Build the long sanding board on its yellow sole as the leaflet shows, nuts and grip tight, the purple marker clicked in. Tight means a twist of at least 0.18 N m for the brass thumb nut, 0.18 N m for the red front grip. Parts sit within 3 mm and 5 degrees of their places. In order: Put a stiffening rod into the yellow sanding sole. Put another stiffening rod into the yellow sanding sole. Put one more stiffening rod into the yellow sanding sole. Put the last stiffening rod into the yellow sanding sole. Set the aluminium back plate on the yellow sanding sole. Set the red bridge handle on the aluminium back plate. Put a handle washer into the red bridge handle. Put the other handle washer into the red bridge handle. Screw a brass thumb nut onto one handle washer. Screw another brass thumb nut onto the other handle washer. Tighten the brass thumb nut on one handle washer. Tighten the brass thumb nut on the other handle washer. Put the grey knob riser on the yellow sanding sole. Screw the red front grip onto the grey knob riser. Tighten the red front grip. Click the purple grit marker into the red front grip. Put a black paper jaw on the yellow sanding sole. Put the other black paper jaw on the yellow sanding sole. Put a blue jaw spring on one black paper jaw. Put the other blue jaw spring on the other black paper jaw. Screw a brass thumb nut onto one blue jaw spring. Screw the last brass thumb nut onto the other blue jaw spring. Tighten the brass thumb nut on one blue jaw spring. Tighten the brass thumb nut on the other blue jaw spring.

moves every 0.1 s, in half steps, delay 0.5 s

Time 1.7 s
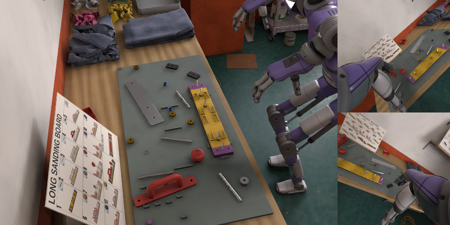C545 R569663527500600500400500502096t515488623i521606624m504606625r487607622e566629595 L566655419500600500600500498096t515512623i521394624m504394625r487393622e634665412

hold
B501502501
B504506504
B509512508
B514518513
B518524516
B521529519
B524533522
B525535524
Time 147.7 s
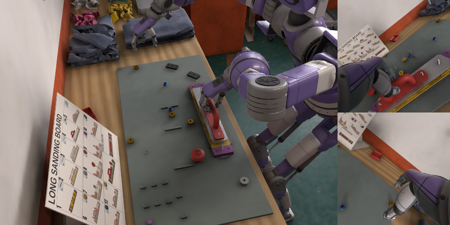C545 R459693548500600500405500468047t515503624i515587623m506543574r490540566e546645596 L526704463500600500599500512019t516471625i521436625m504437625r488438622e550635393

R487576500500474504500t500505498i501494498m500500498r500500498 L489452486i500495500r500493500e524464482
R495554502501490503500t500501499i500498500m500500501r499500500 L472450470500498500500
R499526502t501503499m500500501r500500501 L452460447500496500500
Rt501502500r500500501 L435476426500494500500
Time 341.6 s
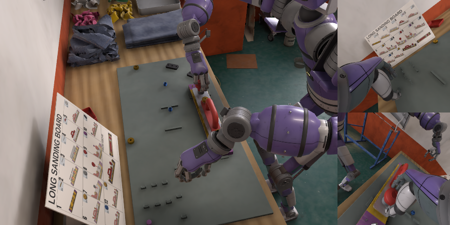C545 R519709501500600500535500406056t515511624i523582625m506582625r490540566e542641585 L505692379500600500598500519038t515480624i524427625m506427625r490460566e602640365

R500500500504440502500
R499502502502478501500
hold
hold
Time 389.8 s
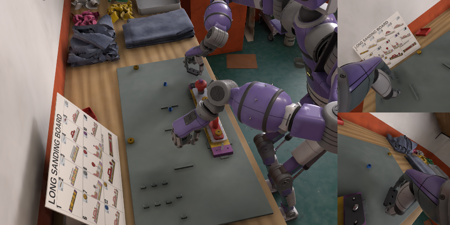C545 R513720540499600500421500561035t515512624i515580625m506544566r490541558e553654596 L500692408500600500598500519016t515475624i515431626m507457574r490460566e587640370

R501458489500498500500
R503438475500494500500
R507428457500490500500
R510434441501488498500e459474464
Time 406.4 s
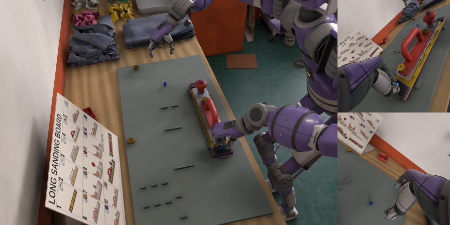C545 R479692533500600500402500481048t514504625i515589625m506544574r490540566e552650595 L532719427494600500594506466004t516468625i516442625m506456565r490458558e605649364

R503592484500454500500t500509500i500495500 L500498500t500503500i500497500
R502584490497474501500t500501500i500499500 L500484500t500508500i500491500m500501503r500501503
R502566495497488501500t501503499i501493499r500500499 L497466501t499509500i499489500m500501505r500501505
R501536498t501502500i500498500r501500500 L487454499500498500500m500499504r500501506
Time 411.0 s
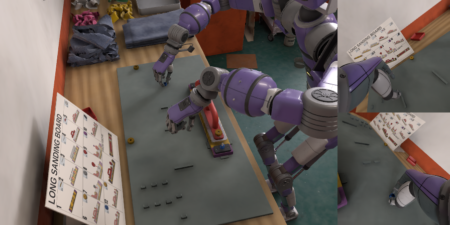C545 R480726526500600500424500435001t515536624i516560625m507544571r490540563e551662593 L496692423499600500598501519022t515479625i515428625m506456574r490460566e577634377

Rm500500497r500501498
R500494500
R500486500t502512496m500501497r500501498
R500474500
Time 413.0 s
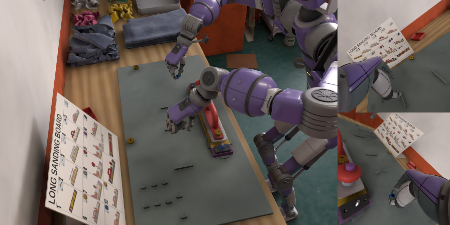C545 R498712522499600500424499435002t515535624i516560625m507545563r490542556e557657599 L496692423499600500598501519022t515479625i515428625m506456574r490460566e577634377

R504518500
R500506500
hold
hold
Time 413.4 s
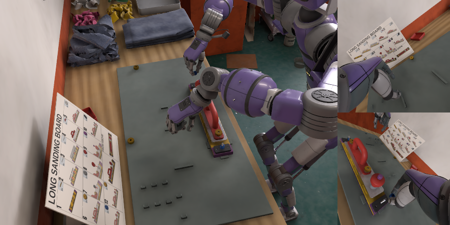C545 R515706518499600500424499436002t515535624i516560625m507545563r490542556e563654603 L497692423499600500598501519022t515479625i515428625m506456574r490460566e577634377

R500510500
R500520500
R500528500
R500530500
R500530500
R500528500
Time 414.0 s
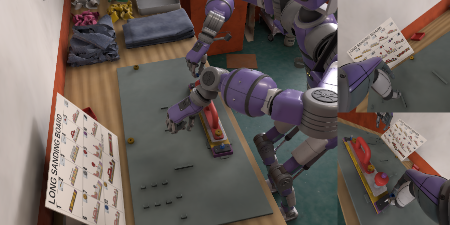C545 R516709517499600500424499435002t515535624i516560625m507545563r490542556e563654603 L496692423499600500598501519022t515479625i515428625m506456574r490460566e577634377

R500524500
R500516500
R500508500
hold
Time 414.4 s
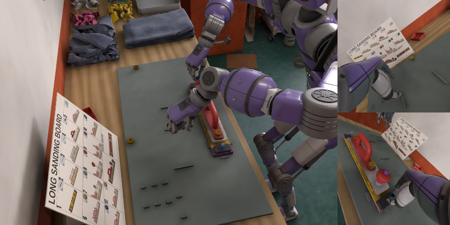C545 R516714517500600500424499435002t515535624i516560625m507545563r490542556e563656603 L496692423499600500598501519022t515479625i515428625m506456574r490460566e577634377

hold
Lt500501500i500498500m500500501
Lt500508501i501490502m500499510
Lt500519502i503480502m499489533
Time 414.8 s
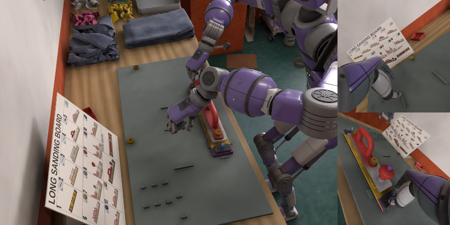C545 R516719517499600500424499435002t515535624i516560625m507545563r490542556e563658602 L496692423499600500598501519022t515479625i515428625m506456574r490460566e577634377

Lt500527499i505476500m497459547
Lt500525497i506480498m500446540
Li506485497m501453519
Lt500508498m502471503
Lm501487499
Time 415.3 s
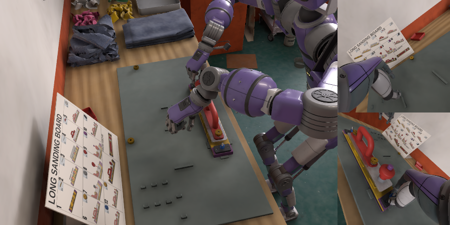C545 R516719517499600500424499435002t515535624i516560625m507545563r490542556e563658602 L496692423499600500598501519025t515481625i516425626m506456576r490460566e577634377

hold
hold
hold
Rt501507498i501493498 L481500509t500491501i500505501m500505500
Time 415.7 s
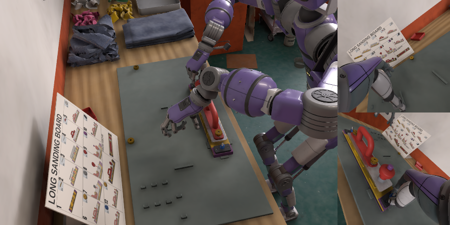C545 R516719517499600500424499435002t515535624i516560625m507545563r490542556e563658602 L496692423499600500598501519092t515509624i522398625m505407626r490460566e577634377

Rt500501500i500499500 L459502518t500486501i500510500m500511500
Rt500499500i500501500 L430506532t500485501i500511500m500512500e440496550
Rt500498500i500501500 L409512540t500488500i500507499m500512500e426502565
Rt500498500i500502500 L395518547500500500500t500487500i500508499m500512500e418512583
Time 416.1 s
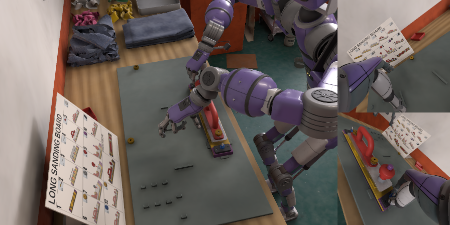C545 R516719517499600500424499435002t515535624i516560625m507545563r490542556e563658602 L496692423499600500598501519096t515512623i524395625m506394625r490460566e577634377

R500498500t500497500i500502500 L387526550t500486500i500512500m500512500e417526594
R500484500t500491500i500508500m500499503r500499503 L387536550t500487500i500512500m500512500e425538602
R497464501t500488500i499510500m500500504r500499505 L395544547t500496500i500512500m500512500e432546610
R492440507500504500500t500491500i499508500m499500507r500499505 L406560543499502502500t500498500i500505500m500505500e443556615
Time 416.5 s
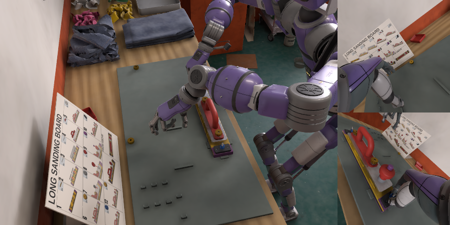C545 R516719517499600500424499435004t515534624i516562625m507545563r490542556e563658602 L486693427500600500598500519076t515498624i524407626m506405625r490460566e571634382

R483422514500508500500m499500506r500499506 L421570534t500498500i500505500m500505500
R463422529500518500500m500500506r500499505 L448572522i500503500
R439432547500526500500m500499504r500499504 L475562511t500499500i500502500m500502500
R425446558501532498500m500499503 L490540502t501494499i500504499m500504499r500500499
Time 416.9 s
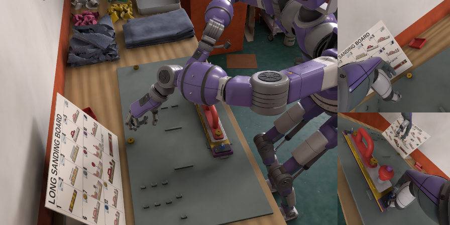C545 R516717517499600500424499435012t515528624i516567625m507544564r490542557e563657602 L463699437501600500598499519048t515483624i524419625m506420625r490460566e554638401

R416458563501536498500m500500502r500500501 L498518499t500499500i500501500m500501500r500500501
R413470566500534500500 L498502499t500495500i500503500m500503500r500500499
R411478569500532500500e484492491 Lt500502501i500499501m500499501r500500501
R413484570500528500500e483492490 Lt500502500
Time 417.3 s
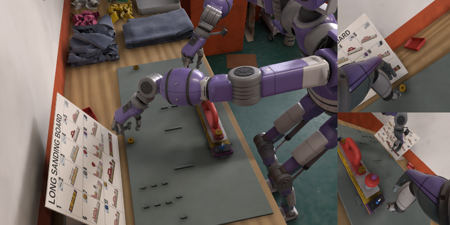C545 R510702522499600500418499443022t515522624i515573625m506544571r490540564e564653604 L449712443501600500598499518040t515481624i524426625m506426625r490460566e544651424

R411488569502526501500
R425494558502518501500
R440496545501510503500
R466498526501504503500
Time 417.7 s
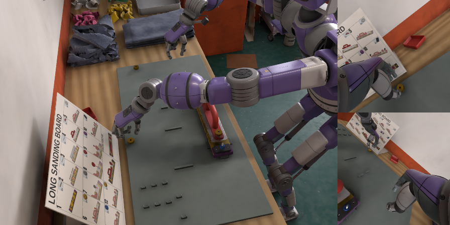C545 R492694535500600499407500464022t515521624i515573625m506544574r490540566e563651603 L448716443500600500598500518034t515477624i524428625m506428625r490460566e544654427

hold
R499500502
hold
L500502500
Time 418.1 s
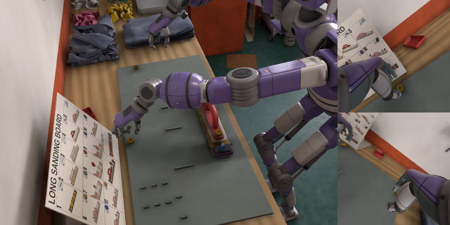C545 R475692548501600499402501480022t515521624i515573625m506544574r490540566e558650600 L448716444500600500598500518038t515480624i524427626m506427626r490460566e544654427

L501514498
L501530498
L503538499
L502538501
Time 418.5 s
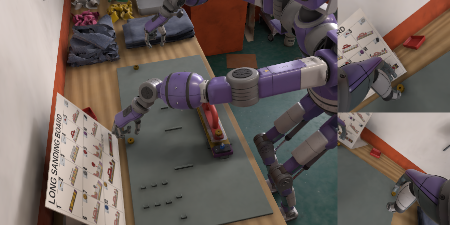C545 R473691551500600500402500481022t515521624i515573625m506544574r490540566e557650599 L448716444500600500598500518038t515480624i524427626m506427626r490460566e544654427

L500528500
L500520500
hold
hold
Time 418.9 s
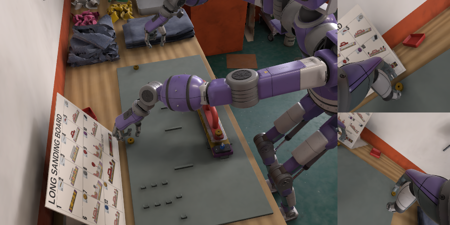C545 R473691551500600500402500481022t515521624i515573625m506544574r490540566e557650600 L449720443500600500598500518038t515480624i524427626m506427626r490460566e544656428

hold
Lt500495500i500506500m500505500
Lm500506500
Lt500495500i500507499
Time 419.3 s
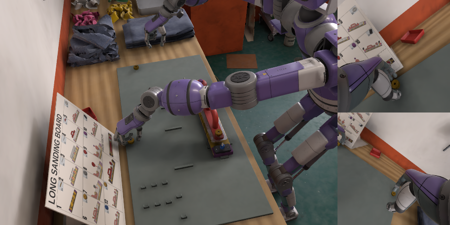C545 R473691551500600500402500481022t515521624i515573625m506544574r490540566e557650600 L449725443500600500598500518038t515480624i524427626m506427626r490460566e544660430

Lt500496500i500507499m500506499
Lt500496500i500506500m500506500
Lt500496500
Lt500496500i500499500m500505500
L500502500t500496499i499502499m500502499r500500499
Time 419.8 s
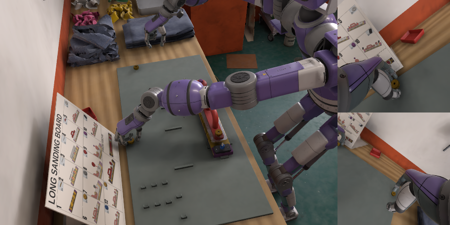C545 R473691551500600500402500481022t515521624i515573625m506544574r490540566e557650600 L449725443500600500598500518029t515476624i524432626m506432626r490460566e544660430

Lt501490497i499506498m500504497r500500497
Lt501487496i499508498m500505497
Lt501489497i499506498r500500497
Lt501488497i499507498m500506498r500500497
Lr500500497
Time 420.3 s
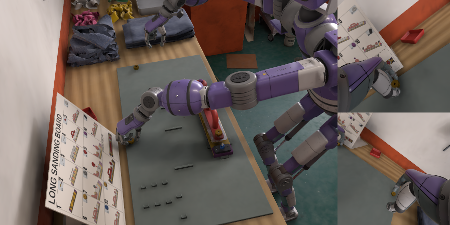C545 R473691551500600500402500481022t515521624i515573625m506544574r490540566e557650600 L449725443500600500598500518021t515473625i524436626m506438626r490460566e544660430

Lr500500497
Lt501487497r500500497
hold
L500496500r500499497
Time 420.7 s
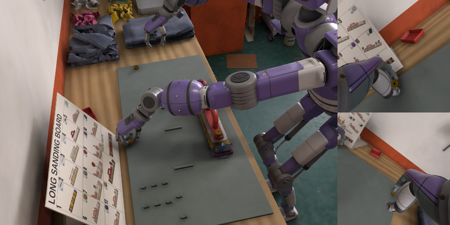C545 R473691551500600500402500481022t515521624i515573625m506544574r490540566e557650600 L449725443500600500598500518018t515472624i524438625m506438625r490460563e544660431

L500488500t501486496i499507498m500506498
L500476500
L500462500i499508498m500507497r500499499
L500460500
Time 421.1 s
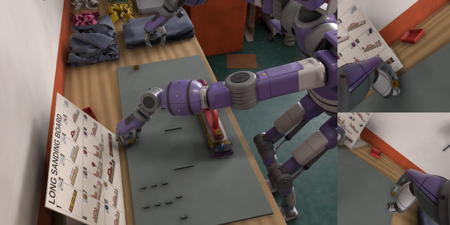C545 R473691551500600500402500481022t515521624i515573625m506544574r490540566e557650600 L449725443500600500598500518018t515472624i524438625m506438625r490460559e544660431

L500476500t502486496r499499499
Lt502485496r499499499
Lm499508497
Li498508497
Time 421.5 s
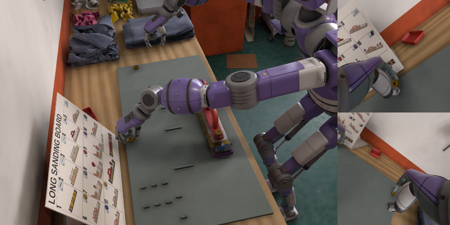C545 R472691551500600500402500481022t515521624i515573625m506544574r490540566e557650600 L449722443500600500598500518018t515471624i524438625m506438625r490459557e544659429

L507500499t502484495
L528498495500496500500e507478451
L554496487500492500500e518460418
L583492481500482500500
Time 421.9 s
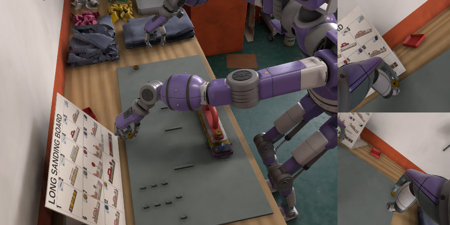C545 R473691551500600500402500481022t515521624i515573625m506544574r490540566e557650600 L449718443500600500598500518018t515471624i524438625m506438625r489457556e544656427

L600488479500474500500
L604482479501466498500
L601480480501460498500
L601478480501456498500e526468457
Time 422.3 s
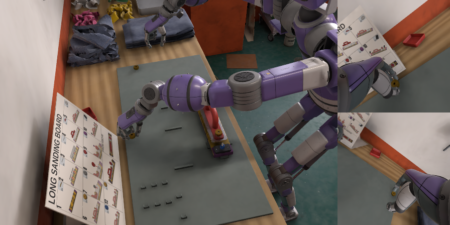C545 R472692551500600500402500481022t515521624i515573625m506544574r490540566e557650600 L452718443500600500598500520017t515471624i524438625m505438625r489457555e545654423

L601478480501454498500e526470463
L600478479499452497500e521474472
L597478480499448497500e515484481
L594478481499448497500e515484482
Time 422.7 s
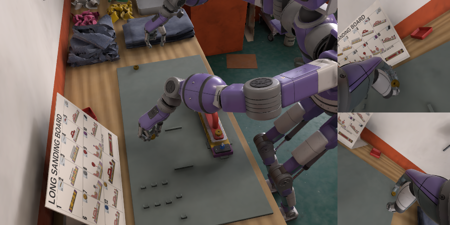C545 R473691551500600500402500481022t515521624i515573625m506544574r490540566e557650600 L472715439499600500592501539017t515471624i524438625m505438625r489457555e551645404

L594478481499448497500e514486484
L594478481499446497500
L592480481499444497500
L590484482500444496500e508480493
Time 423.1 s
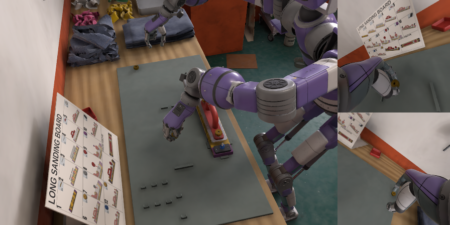C545 R473691551500600500402500481022t515521624i515573625m506544574r490540566e557650600 L493710435499600500574501567017t515471624i524438625m505438625r489457555e557640395

Re498504499 L584486484500446496500e508458502
L574492488499452497500e506454505
L554500492499464497500e503468508
Re500496500 L531514494499480497500e498488505
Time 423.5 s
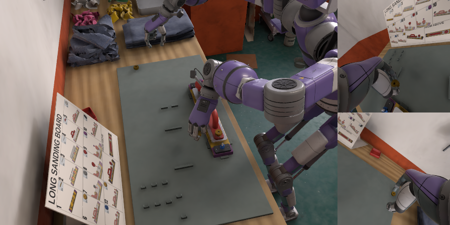C545 R473691551500600500402500481022t515521624i515573625m506544574r490540566e557650600 L513706431499600500543501590017t515470624i524438625m505438625r489457555e561637392

L510518498501492498500e496498505
R498502499 L503514499e496502505
Le498498504
hold
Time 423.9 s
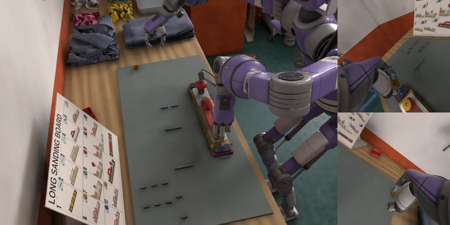C545 R473692551500600500402500481022t515521624i515573625m506544574r490540566e557651600 L530704428499600500509500600017t515470624i524438625m505438625r489457555e563631391

hold
L498504499498500499500
L498514499
L498522499
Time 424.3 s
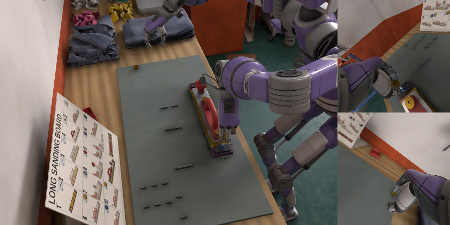C545 R472692551500600500402500481022t515521624i515573625m506544574r490540566e557650599 L532706427500600500503500600017t515470624i524438625m505438625r489457555e562630391

L500526500
L500526500
L500522500
L500516500
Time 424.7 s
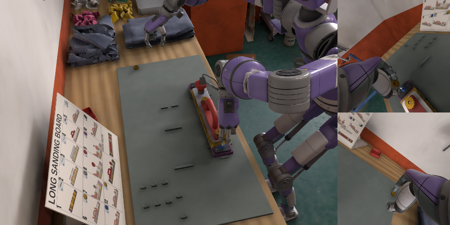C545 R472691551500600500402500481022t515521624i515573625m506544574r490540566e557650599 L532707427501600500503500600017t515470624i524438625m505438625r489457555e562629392

L500512500
L500506500499500502500
hold
hold
